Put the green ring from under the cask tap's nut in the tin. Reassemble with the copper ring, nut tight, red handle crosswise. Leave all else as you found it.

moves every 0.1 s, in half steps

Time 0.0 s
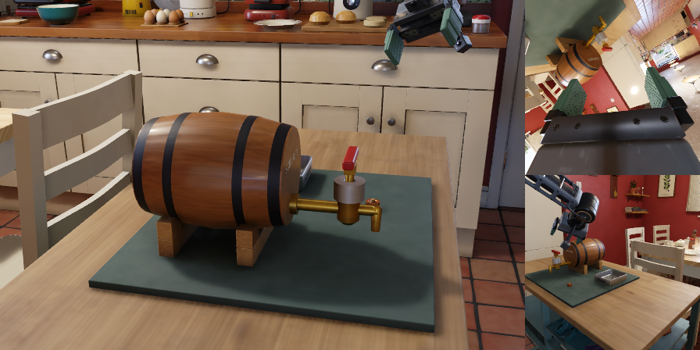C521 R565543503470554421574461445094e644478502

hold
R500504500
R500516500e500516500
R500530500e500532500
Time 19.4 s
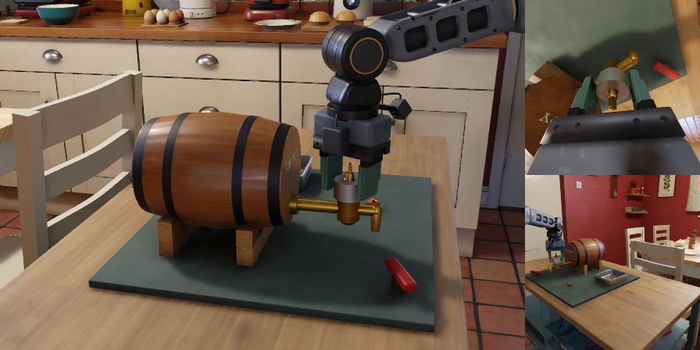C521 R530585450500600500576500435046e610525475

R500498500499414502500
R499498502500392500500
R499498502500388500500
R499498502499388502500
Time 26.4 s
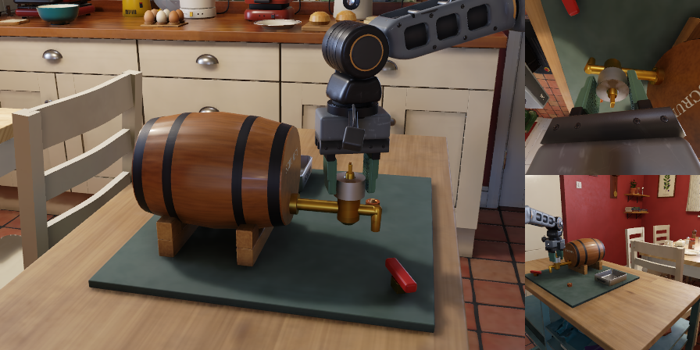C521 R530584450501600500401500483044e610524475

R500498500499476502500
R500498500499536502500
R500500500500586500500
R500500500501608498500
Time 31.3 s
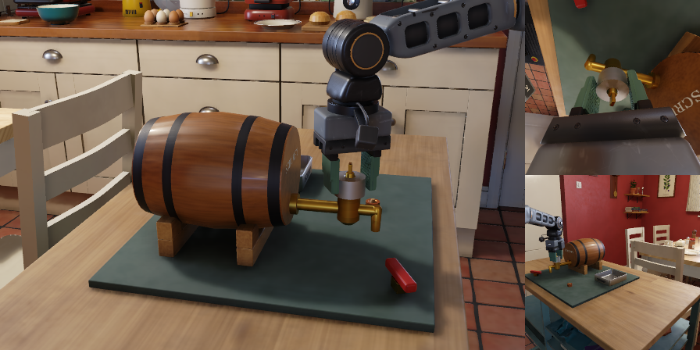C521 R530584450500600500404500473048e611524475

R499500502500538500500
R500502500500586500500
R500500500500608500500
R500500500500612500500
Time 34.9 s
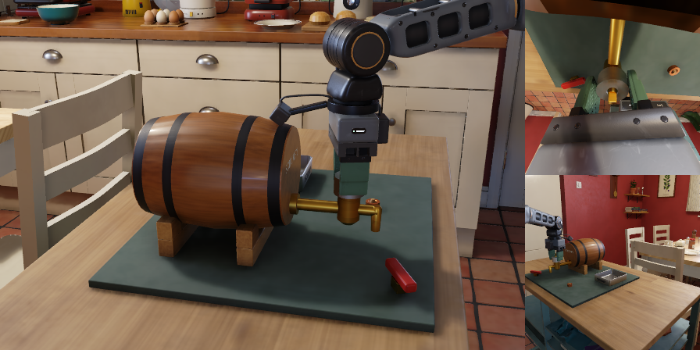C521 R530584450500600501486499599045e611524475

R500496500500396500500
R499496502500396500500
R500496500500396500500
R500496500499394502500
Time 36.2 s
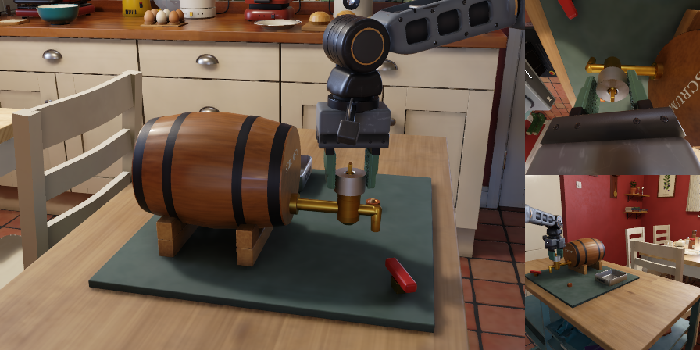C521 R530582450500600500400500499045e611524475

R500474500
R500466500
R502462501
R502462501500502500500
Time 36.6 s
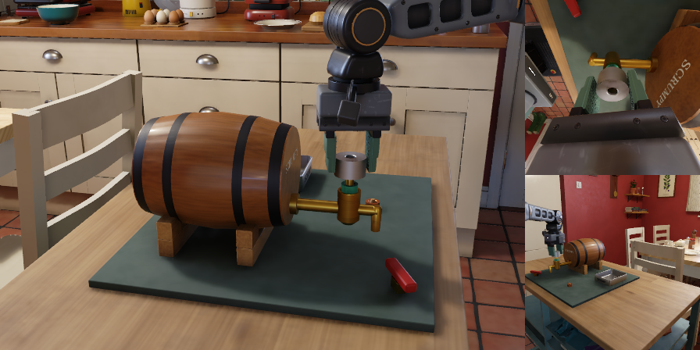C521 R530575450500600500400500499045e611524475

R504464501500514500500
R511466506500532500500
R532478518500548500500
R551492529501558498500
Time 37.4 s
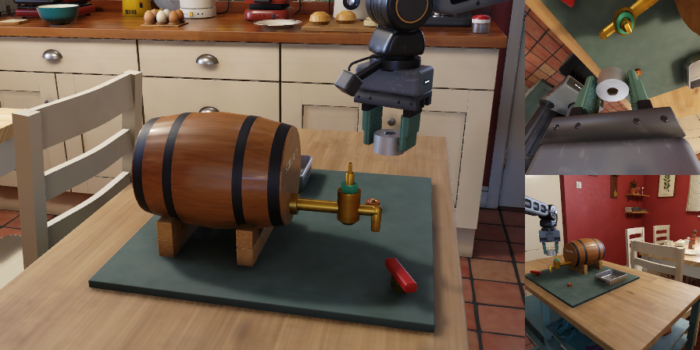C521 R546571459500600500423500563045e628512482

R540546520499564497500
R529558514499564497500
R519568511501566498500
R514574509500562500500
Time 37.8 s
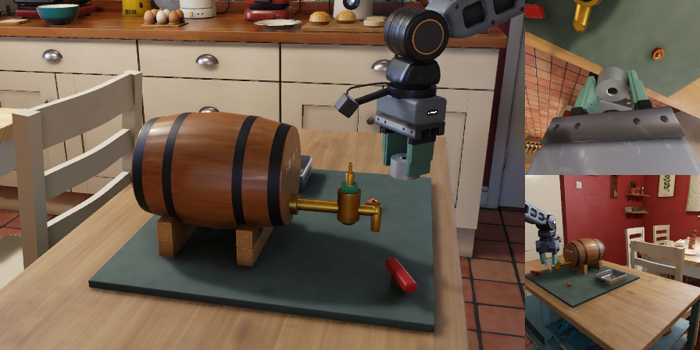C521 R553583462500600500461500592045e632510483

R509576505500548500500
R505574504500532500500
R501564503500516500500
R501552503
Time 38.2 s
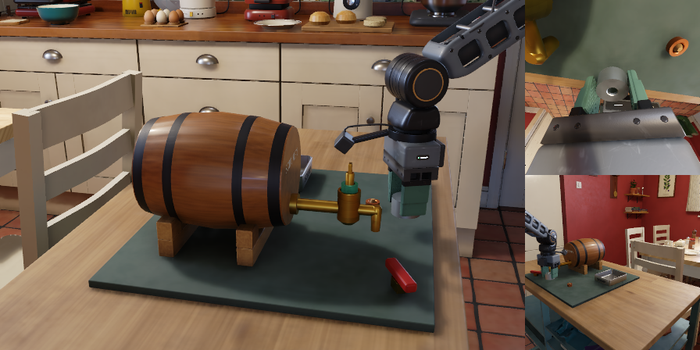C521 R555599463500600500487500599045e628512482

R500536500
R500522500
R500516500
R500514500
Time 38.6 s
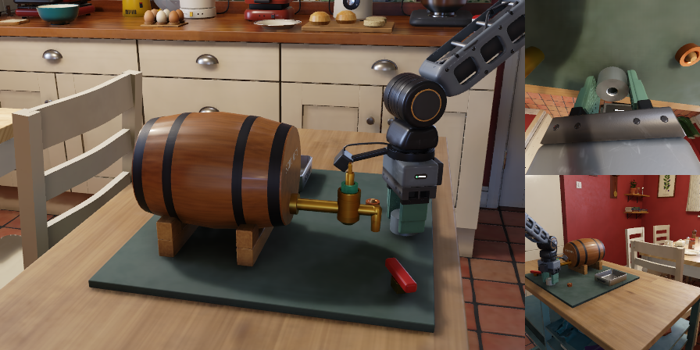C521 R555606463500600500487500599045e626513482

hold
hold
R500500500500500500500
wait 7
R500500500500500500510
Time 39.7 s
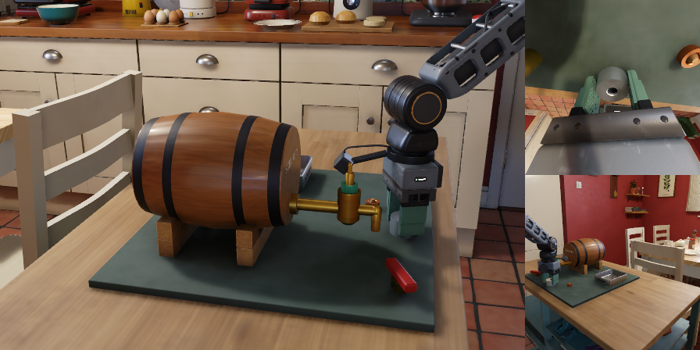C521 R555606463500600500487500599045e626513482

R500500500500500500507
hold
hold
hold
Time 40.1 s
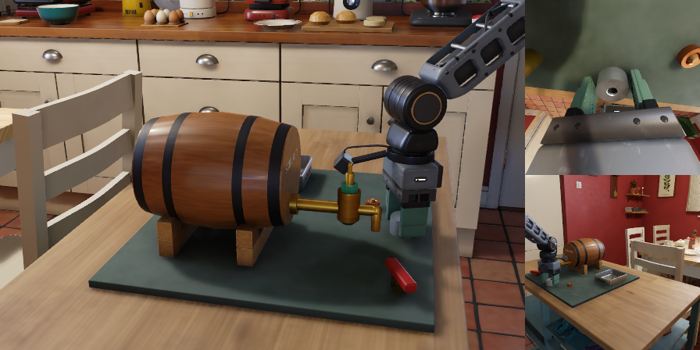C521 R555606463500600500487500599052e626513482

R500490500500500500504
R500476500
R498454499499502504500
R496434499499504508494
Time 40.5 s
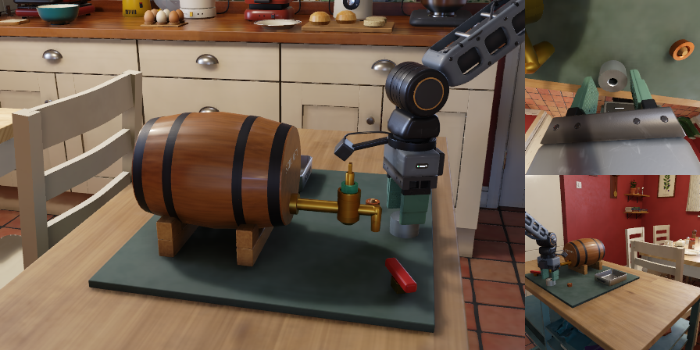C521 R554599463498600500488500599052e628512482

R491416495502510520500
R486408491502518530500
R476408485501522539500
R465414479501524545500
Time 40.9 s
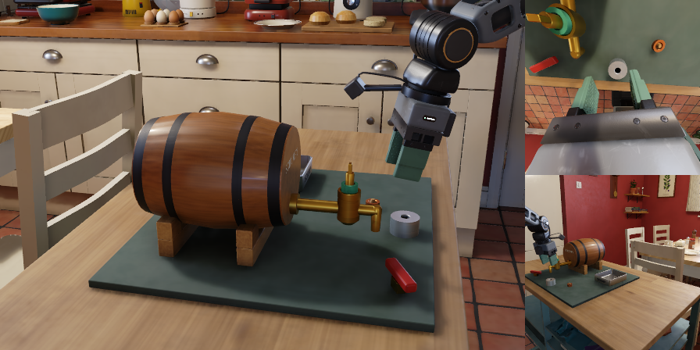C521 R551582461478598502499498600050e639508484

R454434469503524546500
R444458459504524544500
R441482456502520537500
R452496462501514528500
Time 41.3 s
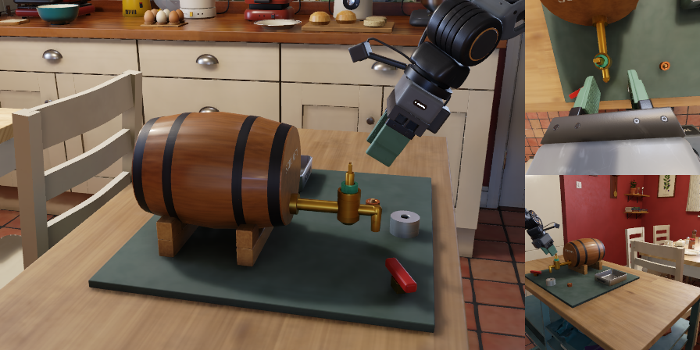C521 R539572452448585510518499598046e640508482

R465500473500510519500
R478502484500506511500
R490502492500502506500
R497500497
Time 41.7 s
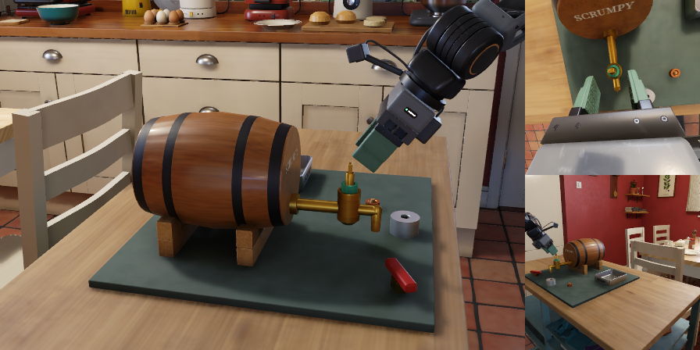C521 R535572449442581512521500598046e637509479

hold
hold
hold
R488508504500500500488
R476518507
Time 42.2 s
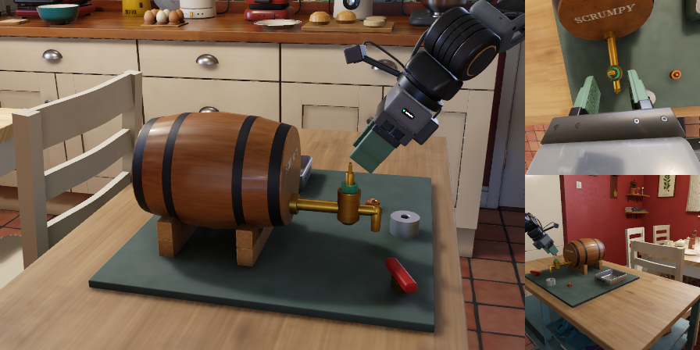C521 R533573449442581512521500598046e636509479

R470526506
R472526507
R479526505
R486524504
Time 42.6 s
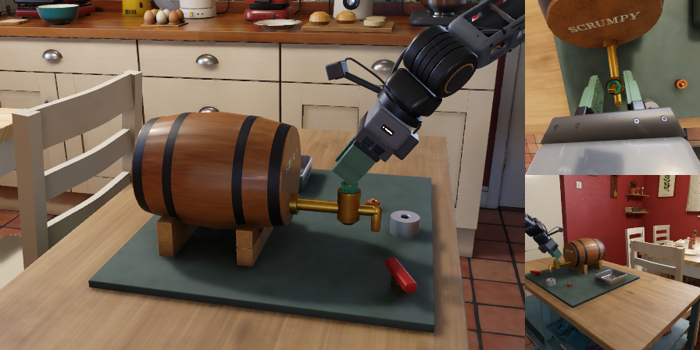C521 R528579450442581512521500598034e631512477

R493518502
R496514501
R497508501
hold
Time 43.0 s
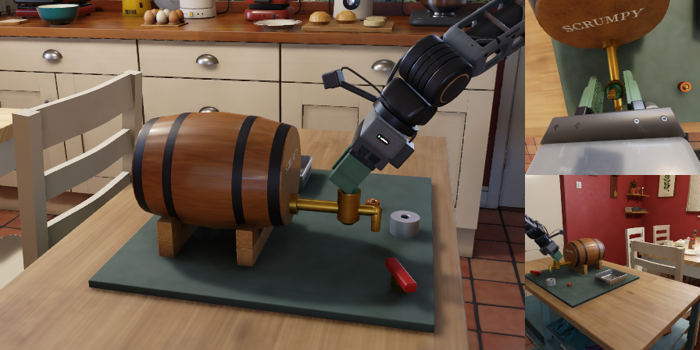C521 R527581450442581512521500598034e629512477

hold
R500498500500500500479
hold
hold
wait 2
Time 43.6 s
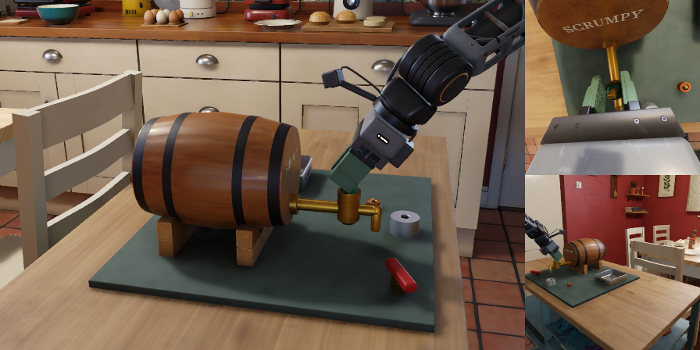C521 R527581450442581512521500598024e629512477

hold
hold
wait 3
R502492501
R502484501
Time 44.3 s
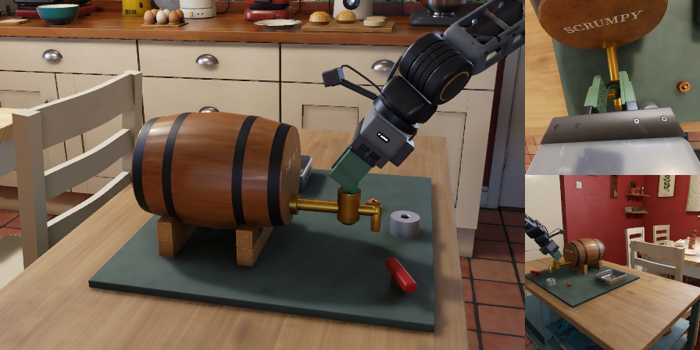C521 R527580450442581512521500598023e629512477

R500472500
R500464500
R500458500
R500458500
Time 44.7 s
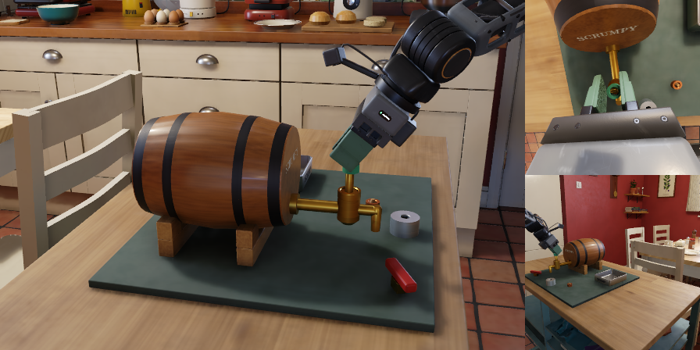C521 R527574450442581512521500598023e631511478

R500460500
R501464503
R500470511
R500478523
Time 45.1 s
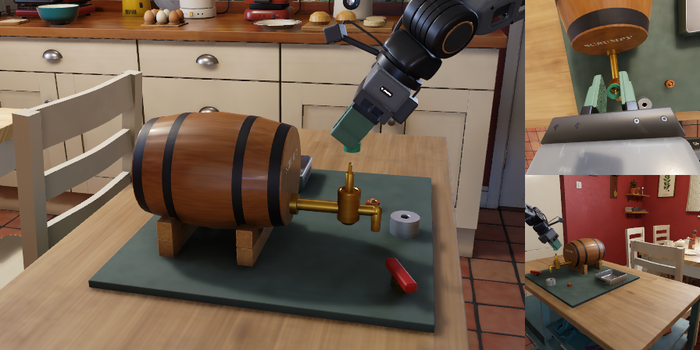C521 R527565452442581512521500598023e633511479

R502490547
R503504571
R502512590
R502514598502500501500
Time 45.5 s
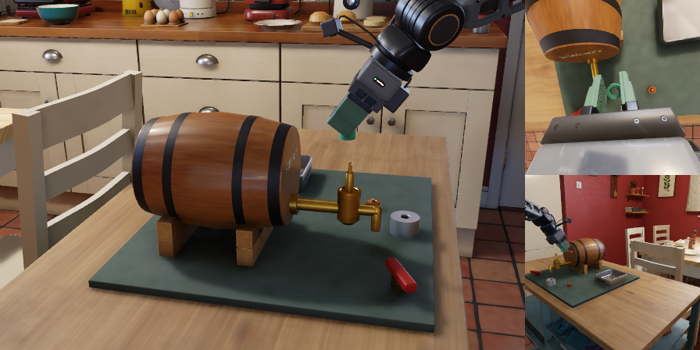C521 R527566468442581512521500598023e636509483

R497518599
R489524598
R477530596
R470534591501498503500
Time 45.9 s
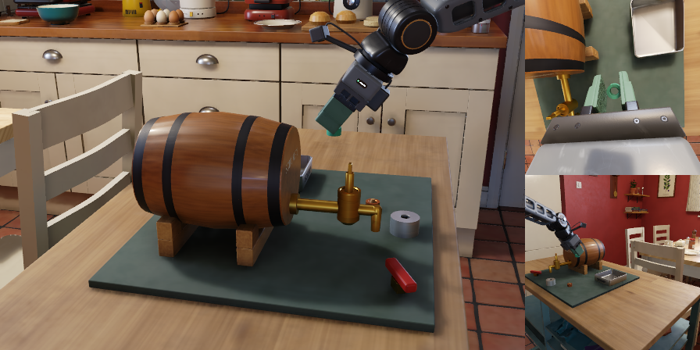C521 R524572489442581512521500598023e635509488

R460540583
R456544578
R450548576
R449548573
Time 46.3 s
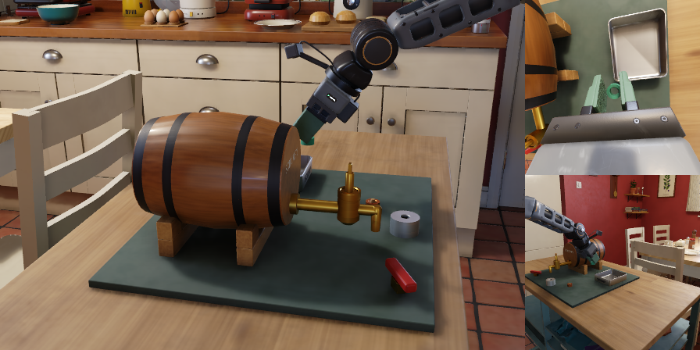C521 R514582506441580512520500598023e625513493

R448546569
R452544564
R462536554501498503500
R470528543
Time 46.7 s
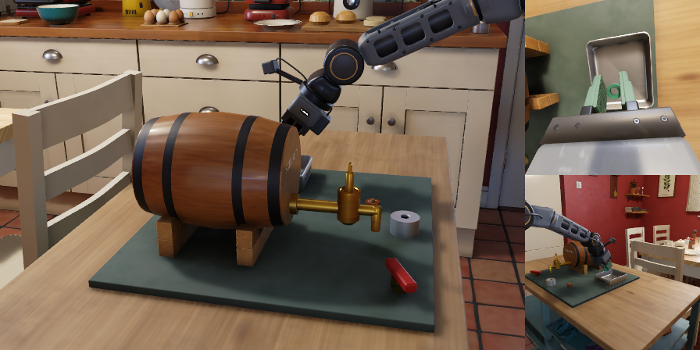C521 R505590519441580512519500598023e614520499

R480516527
R488510515
R495504507
hold
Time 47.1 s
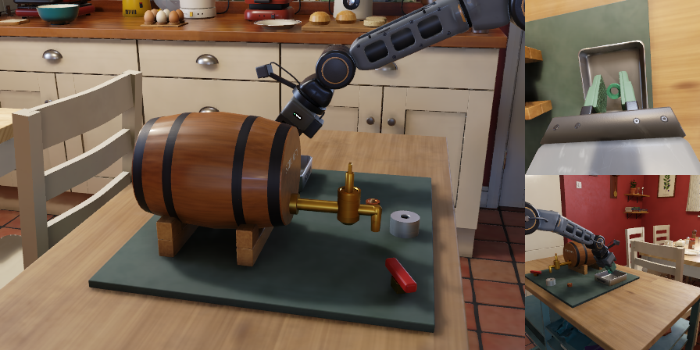C521 R502592522440579512519500598023e610523501

hold
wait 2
R500516500
R500530500
R498538499
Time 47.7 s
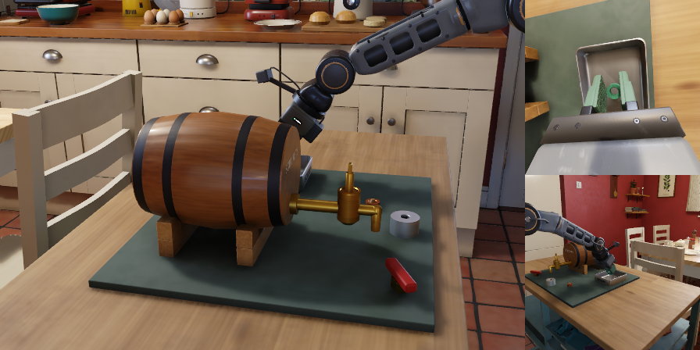C521 R502596522440579512519500598023e609524501

R500536500498500499500
R500530500
R500522500
R500516500
